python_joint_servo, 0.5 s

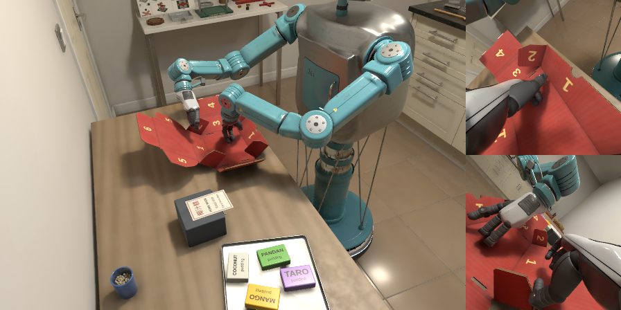R joints 60 19 -28 68 79 -80 -61, 598 -105 73, 12 24 -96, 12 96 25, 28, tips 14 17 107, 16 77 108, 6 43 74. L joints 69 7 -64 78 66 -87 -31, 482 -13 14, 2 32 -95, 4 95 32, 0, tips 64 -95 80, 23 -80 105, 5 -83 111. Torso joints 283. Base. Camera 896 910 769, -31 -72 -62, -90 44 -6
right.servo_j([1.050, 0.323, -0.490, 1.192, 1.372, -1.400, -1.072])
right.gripper.move(0.028)
right.move_thumb(0.014, 0.017, 0.107)
right.move_index(0.016, 0.077, 0.108)
right.move_middle(0.006, 0.043, 0.074)
left.servo_j([1.212, 0.120, -1.122, 1.358, 1.155, -1.515, -0.545])
left.gripper.move(0.000)
left.move_thumb(0.064, -0.095, 0.080)
left.move_index(0.023, -0.080, 0.105)
left.move_middle(0.005, -0.083, 0.111)
torso.move(0.283)
base.move(0.000, 0.000, 0.000)

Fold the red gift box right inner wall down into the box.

right.servo_j([0.911, 0.392, -0.475, 1.453, 1.376, -1.406, -0.962])
right.gripper.move(0.029)
right.move_thumb(0.021, 0.016, 0.107)
right.move_middle(0.006, 0.044, 0.075)
left.servo_j([1.216, 0.108, -1.135, 1.328, 1.147, -1.523, -0.545])
left.move_middle(0.003, -0.087, 0.113)
